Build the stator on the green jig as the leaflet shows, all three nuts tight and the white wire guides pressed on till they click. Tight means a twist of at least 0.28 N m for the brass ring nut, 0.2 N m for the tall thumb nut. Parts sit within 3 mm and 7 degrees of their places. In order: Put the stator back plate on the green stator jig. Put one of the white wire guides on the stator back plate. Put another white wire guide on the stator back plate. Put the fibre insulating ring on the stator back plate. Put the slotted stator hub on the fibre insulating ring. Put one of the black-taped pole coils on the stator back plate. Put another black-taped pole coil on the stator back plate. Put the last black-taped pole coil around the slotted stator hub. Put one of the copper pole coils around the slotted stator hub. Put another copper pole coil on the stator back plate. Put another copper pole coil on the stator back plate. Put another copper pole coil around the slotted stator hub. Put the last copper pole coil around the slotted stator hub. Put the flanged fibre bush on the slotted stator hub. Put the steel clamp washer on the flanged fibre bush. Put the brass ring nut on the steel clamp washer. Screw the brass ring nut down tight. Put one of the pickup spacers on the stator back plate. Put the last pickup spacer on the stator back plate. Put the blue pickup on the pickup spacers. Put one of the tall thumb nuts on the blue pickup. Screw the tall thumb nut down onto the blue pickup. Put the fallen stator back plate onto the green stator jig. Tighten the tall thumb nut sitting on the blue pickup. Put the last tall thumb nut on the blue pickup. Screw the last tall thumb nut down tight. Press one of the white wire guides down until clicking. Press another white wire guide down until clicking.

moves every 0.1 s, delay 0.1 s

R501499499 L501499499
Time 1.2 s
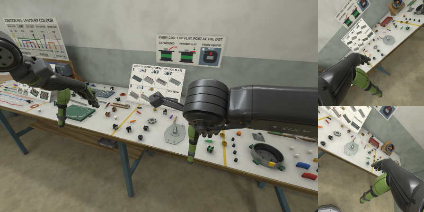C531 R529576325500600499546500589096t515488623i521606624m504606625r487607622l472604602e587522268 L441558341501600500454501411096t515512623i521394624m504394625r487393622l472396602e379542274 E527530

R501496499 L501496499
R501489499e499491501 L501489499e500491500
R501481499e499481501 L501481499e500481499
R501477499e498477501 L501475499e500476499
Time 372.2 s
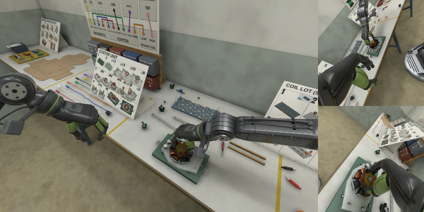C541 R525626330500600500425500566037t515520624i524572625m506573625r490540565l479539559e611556285 L448591320500600500404500474033t515477624i524430625m506429625r490460566l478461559e372553264 E506541

R501499499500515500500m499484495r500500497l501500497e497505502
R501499500500515500500t506531490i497484496m499483494r500500497
R501499500500510500500l500500498
Rt511531490r500500497l500500498
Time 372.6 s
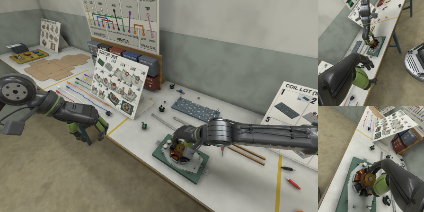C541 R525627330500600500440500580035t509522623i525570625m506573625r490540561l479539555e610559286 L448592320500600500404500474033t515477624i524430625m506429625r490460566l478461559e372553264 E506541

hold
Rt513531490m500483494r500501497l500501498
R503499501500502500500
R502498501500507500500t514531490l500501498
R502499501500513500500
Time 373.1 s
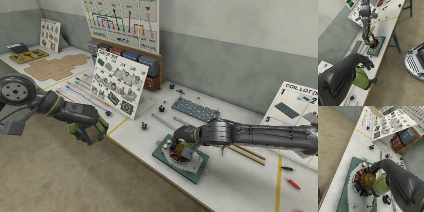C541 R525627330500600500441500581035t510522624i525570625m507573625r490540557l479540552e610560286 L448592320500600500404500474033t515477624i524430625m506429625r490460566l478461559e372553264 E506541

R501499499500516501500t513532490i497484496m499484495r499501499l500501499
R500499498500516500500
R500499498500516500500t515532490r500502499
R501499499500516500500e491503507
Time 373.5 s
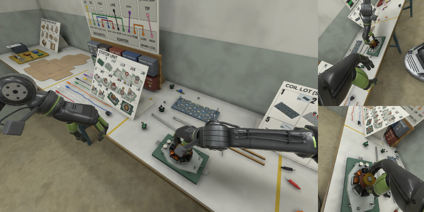C541 R525627330500600500459500591034t509522624i525571625m507572625r490541556l478541551e608563287 L448592320500600500404500474033t515477624i524430625m506429625r490460566l478461559e371553264 E506541

R499499498500510500500t518532489i496483495
hold
Rt520532489i495482495m499487495
hold
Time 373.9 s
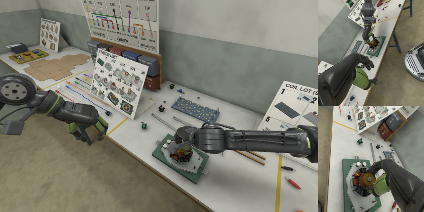C541 R525626330500600501472499596033t508522623i526571625m506570625r490543556l478541551e606563288 L448591320500600500404500474033t515477624i524430625m506429625r490460566l478461559e371553264 E506541

Rt515525493i497486496m500490496
Rt504508499i500495499m500498500
Rt497499500i502500500m501503501
Rt498497500i501502500m500505501
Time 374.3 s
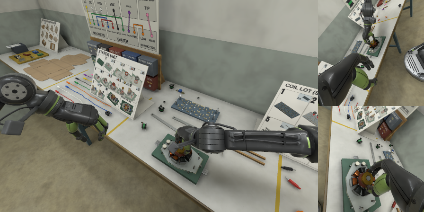C541 R526626331500600501472500596033t511522624i524572625m506568624r490543556l478541551e606563288 L448591320500600500404500474033t515477624i524430625m506429625r490460566l478461559e371553264 E506541

Rt499495500i501504500m500506500
Rt504489500i500510500m500512500r500500503l500500503
Rt506491500i499507500m500511500r500499504l500499503
Rt505496500m500505500r500498507l501498506
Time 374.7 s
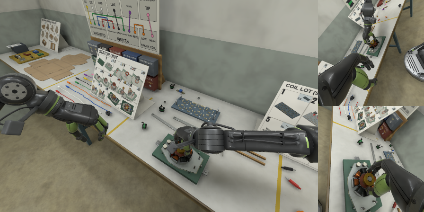C541 R525626330500600500472500596047t509515624i526578626m506577625r490543557l478541552e606563289 L448591320500600500404500474033t515477624i524430625m506429625r490460566l478461559e372553264 E506541

Ri499500500r500499504
Rt501501501r499501503l500500503
Rr500500502l500500502
Rt501501500r500500502
